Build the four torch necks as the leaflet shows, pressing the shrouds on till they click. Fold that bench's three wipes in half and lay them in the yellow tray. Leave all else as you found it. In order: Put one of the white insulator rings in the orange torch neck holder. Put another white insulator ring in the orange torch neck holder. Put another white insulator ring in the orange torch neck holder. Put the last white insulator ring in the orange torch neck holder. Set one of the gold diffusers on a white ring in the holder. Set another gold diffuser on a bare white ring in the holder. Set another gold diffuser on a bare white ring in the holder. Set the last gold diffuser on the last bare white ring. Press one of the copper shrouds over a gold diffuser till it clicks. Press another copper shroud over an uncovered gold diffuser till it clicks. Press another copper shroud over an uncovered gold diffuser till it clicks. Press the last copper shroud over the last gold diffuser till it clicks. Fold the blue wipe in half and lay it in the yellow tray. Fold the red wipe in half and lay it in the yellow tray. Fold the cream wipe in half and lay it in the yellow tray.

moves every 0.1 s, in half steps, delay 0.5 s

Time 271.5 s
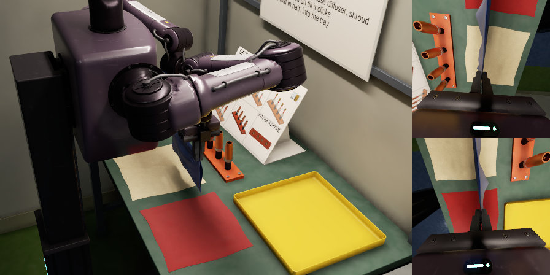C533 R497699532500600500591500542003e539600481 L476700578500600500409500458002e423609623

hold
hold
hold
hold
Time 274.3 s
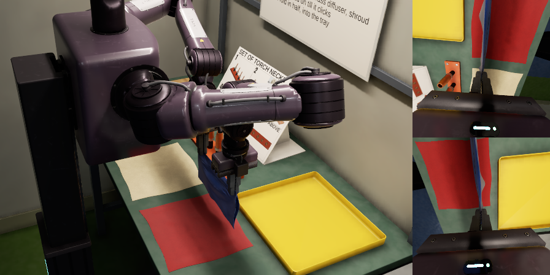C533 R522699495504600502590496543003e547595435 L500699540504600502410504457002e477601602

R577500490504502487500 L577500492504500489500
R578500494506500487500 L576500495506500489500
R577500500506500489500 L575500501506500487500
R574500507504500489500 L574502507504500487500
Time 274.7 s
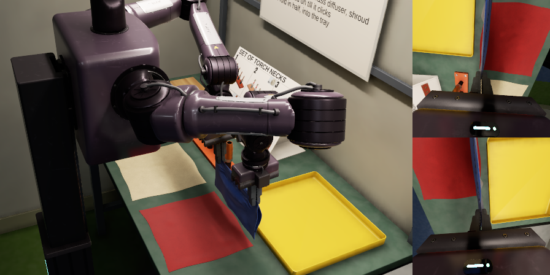C533 R536699487509600505590490543003e543595420 L514699531508600505410510457002e486600591

R572500515504500489500e506500511 L572502517504500489500
R571500523504500489500e510496522 L571502525504500491500
R570502531506500489500 L570504531504500491500
R569504533506500489500 L569504535506500489500
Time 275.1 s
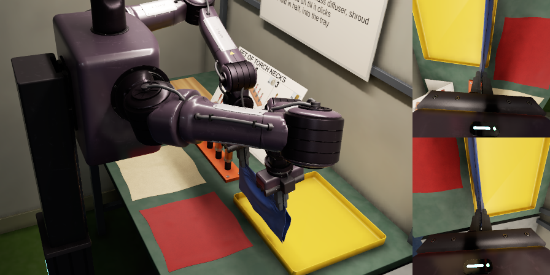C533 R556700484519598509588479542003e540600411 L534700529518598509411520458002e492600582

R569502535504500491500 L569502537506500489500
R569502535504500491500 L569504535504500489500
R569502537506500489500e515508541 L569504537504500489500
R569502537506500489500e514504545 L566502538504500489500
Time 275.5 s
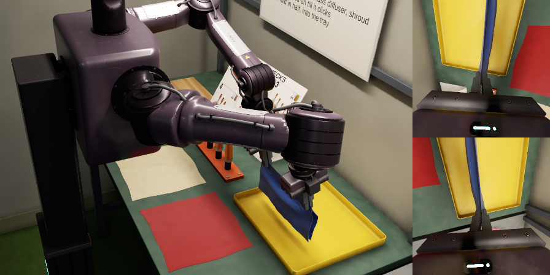C533 R571700487525596512586472542003e541599414 L549700532525596512413527459002e494601579

R569502535504500489500 L567502536504500491500
R567502536504502489500 L569504537506500491500
R567502536504502491500 L569504537506500489500
R565502534506500491500 L565502534504500489500
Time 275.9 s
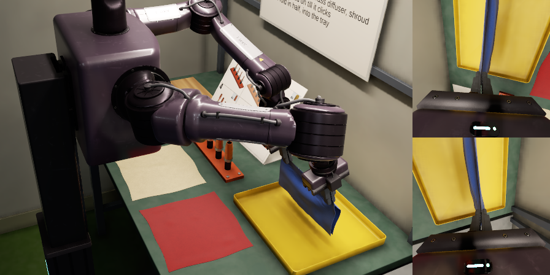C533 R589702496533593516584464540003e545601423 L568702541533593516416536460002e496604575

R557502531504500491500 L557500531504500491500
R544500524503500492500 L544500524503500492500e504538466
R528498515503500494500 L525500517501500494500e504534476
R513496508 L510500510501500496500e501524484
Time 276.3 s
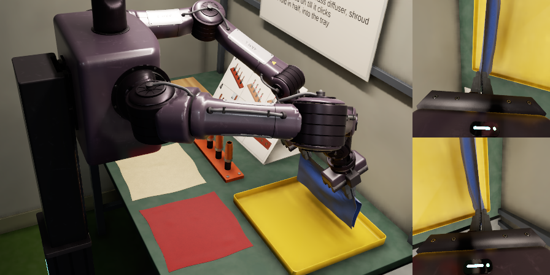C533 R603703503539590518581457539003e547603431 L582703548538591519418542461002e498607570

R502498502500500498500 Le502514486
R496498501
hold
hold
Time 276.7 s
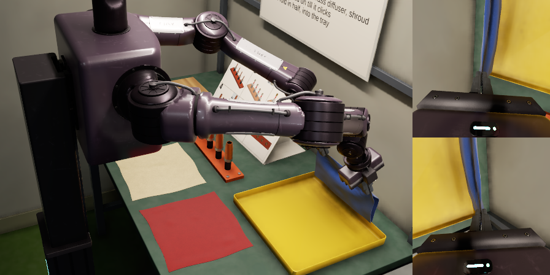C533 R617704509544587521579451538003e549607439 L595704554544587521421549463002e499614563

hold
hold
R496496501 L491498503
R495496503 L491498504
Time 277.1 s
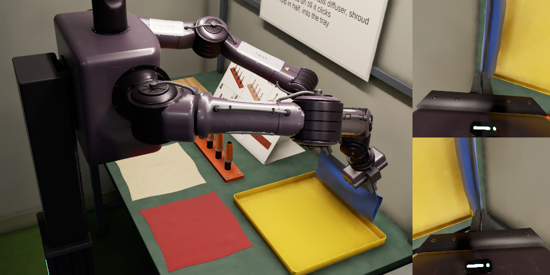C533 R619704511545587521578450537003e549608441 L597704555545587522422550463002e499616563

hold
hold
L494498501
hold
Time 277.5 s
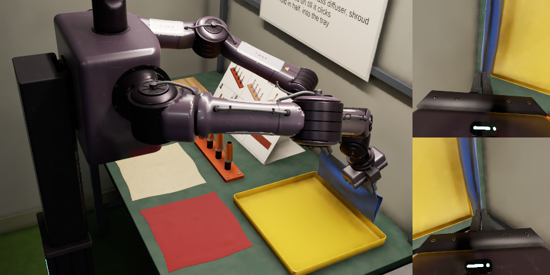C533 R619704511545587521578450537003e549608441 L597704555545587521422550463002e499616563

R496498499
hold
hold
hold
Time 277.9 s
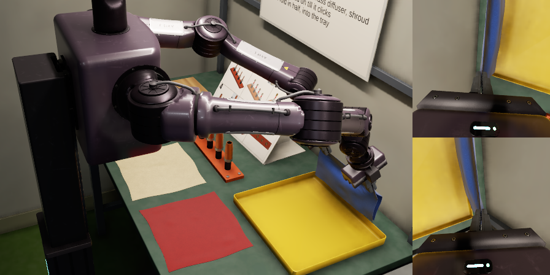C533 R619704511545587522578450537003e549608441 L597704556545587521422550463002e499615563

hold
hold
R494502491 L491500494
R489506484 L488504488
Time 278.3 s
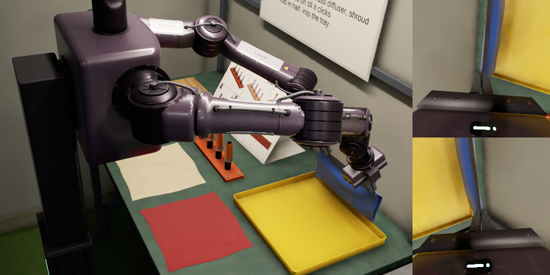C533 R619704511545587522578450537003e549608441 L597704556545587521422550463002e499615564

R489510484 L486508487
R490514486 L486514489
R487522492 L487524494
R487528494e502510511 L484530497
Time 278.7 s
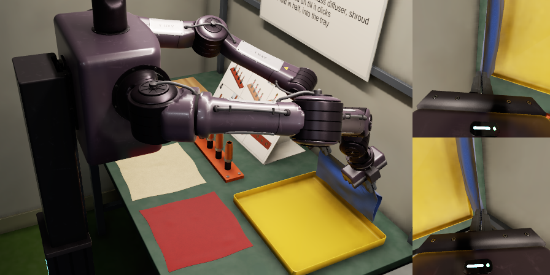C533 R618704511545587522578450537003e549608440 L597704556545587521422550463002e499615564

R483526493e501510504 L480526496
R479520492e499520494 L475522493
R475520489e497530483 L473518491
R476520488e498522489 L475518491
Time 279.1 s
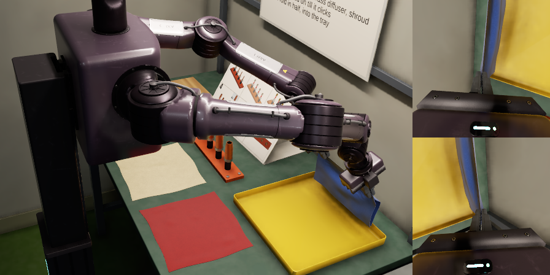C533 R617707508545587522578450537003e548609438 L595706553545587521422550463002e499616564

R476520488e499512496 L475520491
R475520489 L473522491
R475520489 L475520491
R477518490 L475520493
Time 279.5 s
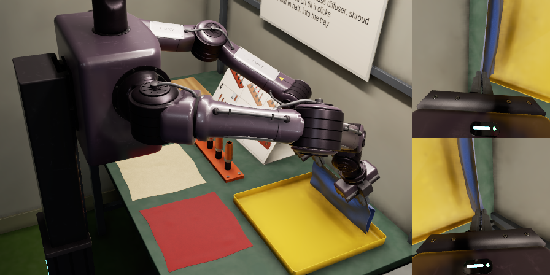C533 R614713506545587522578450537003e548611437 L592713551545587521422550463002e498619565

R477518490 L473518491
R475518489 L475518491
R476520488 L475518491
R475520489 L475518491
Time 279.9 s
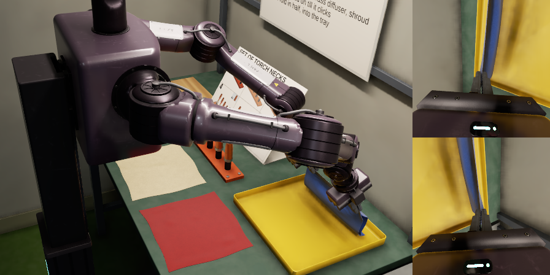C533 R609718504545587522578450537003e548614433 L587718549545587521422550463002e498621567

R477518490 L475520491
R477518490 L475518491
R476518488 L475518491e501508492
R476518488 L475518491
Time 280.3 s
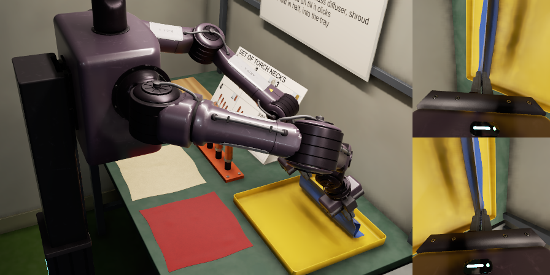C533 R604722501545587522578450537003e547616431 L582722546545587521422550463002e497623568

R477518490 L475518491
R477518490 L475518491
R475518489e494524491 L475518491
R477516490 L475518493
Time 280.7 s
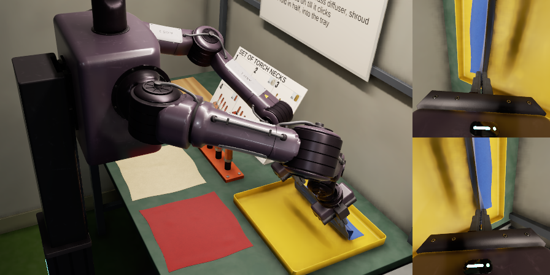C533 R599727499545587522578450537003e546618429 L577727544545587521422550463002e496625569

R477516490 L477516492
R479514490 L479514492
R485510493 L483510495
R491504496 L488506498
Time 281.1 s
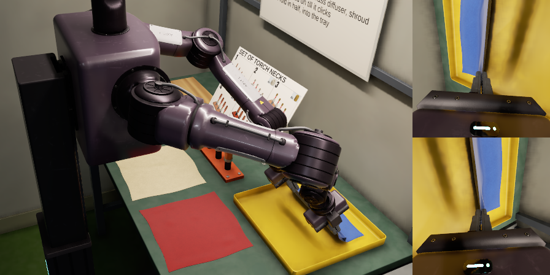C533 R594732497545587522578450537003e546620427 L573731542545587521422550463002e496627569

R492502499 L494502501
R496500499
hold
hold
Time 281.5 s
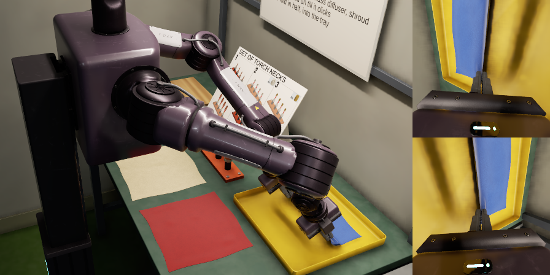C533 R590736494545587522578450537003e544623424 L568735540545587521422550463002e495629569

R498496500500500500518 L498498502500500500518
hold
R494494499 L494496501
R488492498 L488492498
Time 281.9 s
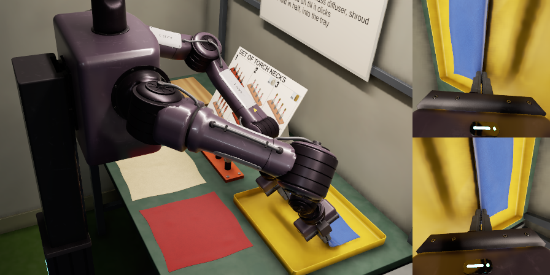C533 R589737494545587522578450537003e544624424 L567736539545587521422550463002e495629569

R483490495 L485488493
R481484493500500500504 L479484490500500500510
R477474490 L475476489
R475464491500500500508 L475466489500500500508
R474456489497500504500 L474456489497500504500e502474511
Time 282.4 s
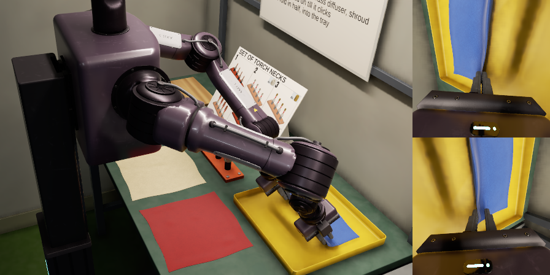C533 R588736494545587522578450537021e544623423 L567736539545587521422550463006e495629570

R474450489494500509508 L474450489496500509508
R477454492494500513500 L477454492494500513500
R483462493494500513500 L481462494494500513500
R491478496 L489478496
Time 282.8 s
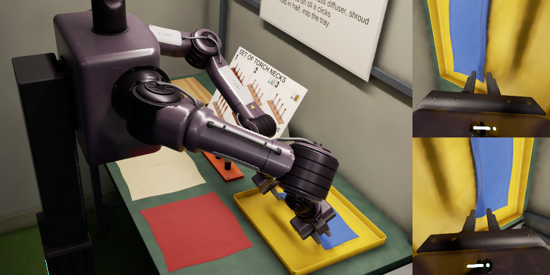C533 R585733492545587522578450537025e543622419 L563733537545587521422550463023e495627572

R494492499
hold
hold
L498498502
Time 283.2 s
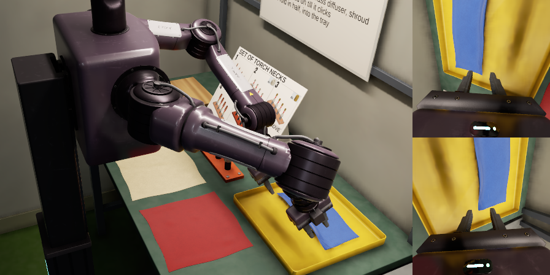C533 R580723489540590519581456539041e542617414 L558723535540590519419544462039e495621575

hold
L500498502
hold
hold
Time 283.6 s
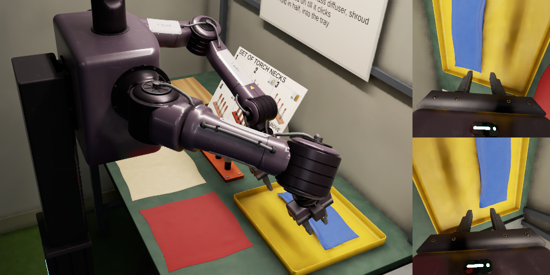C533 R579720489537591518582459539041e541615413 L557720534537591517418541461039e495620576

hold
R488498500500500502500e504492509 L488498500500500502500
R474498499497500504503e504494509 L474496499497500504503
R454498498497500506500 L454496498497500508500
R434498496496500509506 L434498496496500509507
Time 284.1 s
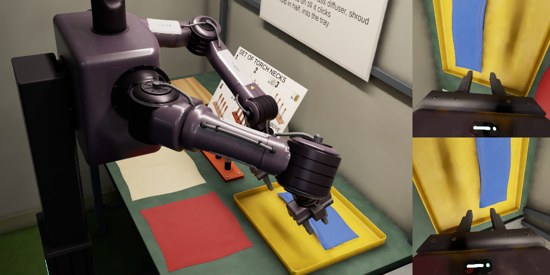C533 R579720489537591518582459539041e542615414 L557720534537591518418541461039e495620576

R418496493494500513500 L418498493494498511500e487500526
R408496493491500515509 L408496492493500515504e486494530
R403498495493500515500 L406496493493500515500
R406500493493500515500 L408498493493500515500
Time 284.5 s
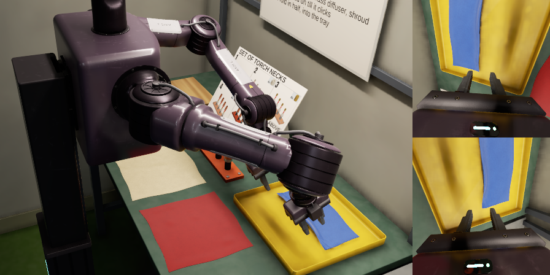C533 R575720489535592517583461540041e542614414 L554720534535592517417539460039e494619577

R406502491491500515500e511502518 L406502493493500515500
R406504493493500515500e510502526 L406506493493500515500
R405508495494500513500 L406510493493500515500
R405512495494500513500 L405512495494500513500
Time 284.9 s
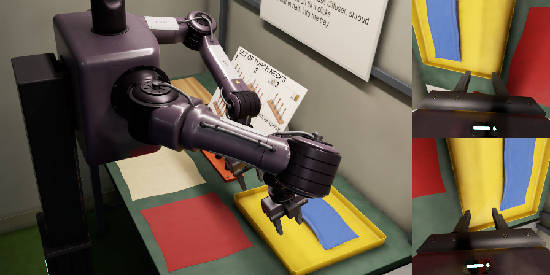C533 R557720487526596512586472541050e542614414 L535720532526596512413528459049e491619583

R405512495494500513500 L405512495494500513500e482512519
R407510495494500513500 L407510495494500513500
R416508495494500513500 L418508495494500513500
R429508497494500511500 L430508495496500511500
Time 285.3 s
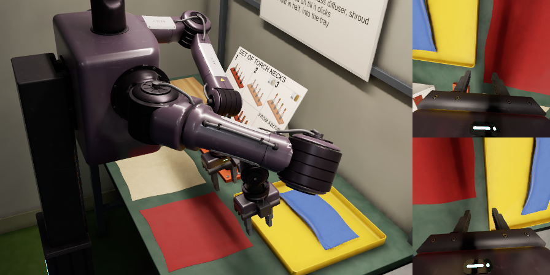C533 R536721485515599507589484542050e543615417 L515721531515599507411517458049e487620589

R449506499497500508500 L450506497497500508500
R468502498e505502519 L470504499
R484500499498500502500e505498515 L484502499500500502500
hold
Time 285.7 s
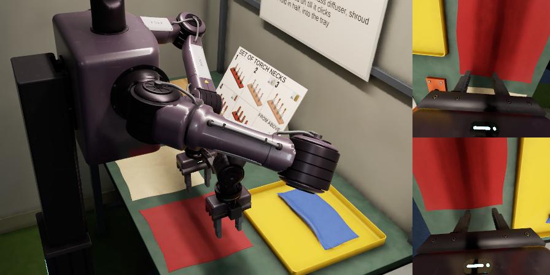C533 R516723484505600503590494543050e545620423 L494723529505600502410506457049e483624594

hold
hold
hold
hold
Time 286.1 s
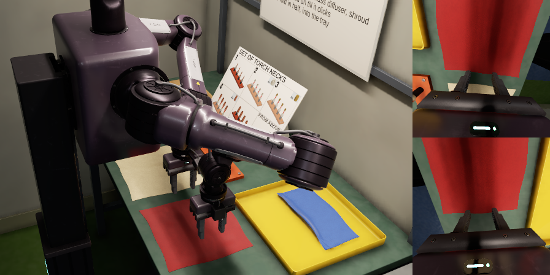C533 R506725484500600500590500543050e546624430 L485724529500600500410500457049e480627596

hold
L498500498
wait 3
R498506498 L498506500
R498516498 L498516500
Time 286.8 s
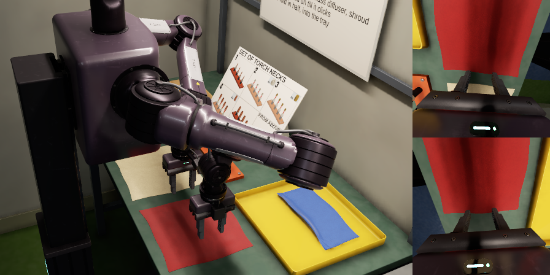C533 R506725484500600500590500543050e546624430 L485725529500600500410500457049e480627596

R497530495 L496530497
R495544493 L497542495
R497548493 L497548495
R497546493 L498548498500502500500e500522490
R497534495 L498534498e501512492
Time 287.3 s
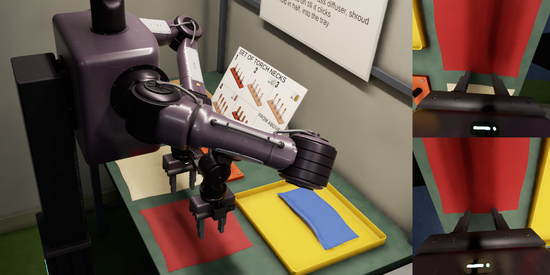C533 R506725484500600500590500543050e546624430 L485725529500600500410500457049e480627596

R498520498502502500500 L496520497
R498508500
L498502500
hold
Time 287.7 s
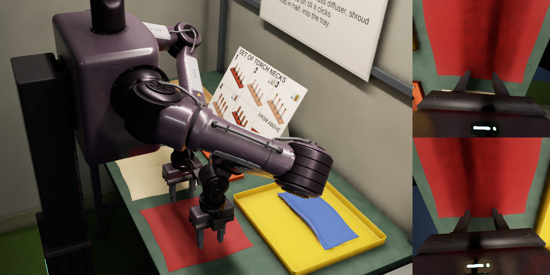C533 R506734483500600500590500543050e544629429 L485734528500600500410500457049e480633594

hold
hold
R498504500 L498504502
R496508499 L498508500
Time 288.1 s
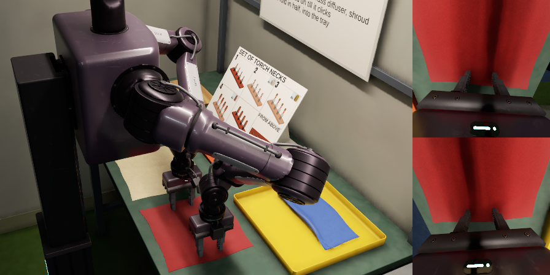C533 R506740482500600500591500542050e543632429 L485740527500600500409500458049e480635593

R496508499 L498510500
R496508499 L498510500
R496506501
L498508500
L498506500
